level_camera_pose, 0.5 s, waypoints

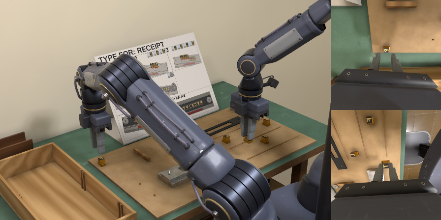R 230 706 1296, 0 100 0, 60 0 -80, 15. L -212 730 1277, 0 100 0, 53 0 -85, 29. Base. Camera 803, -1 43 90, 100 2 0
R557677574500600500560500420015 L447682569500600500553500415029 B500500500

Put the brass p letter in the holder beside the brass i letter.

R557677574500600500560500420008 L447692569
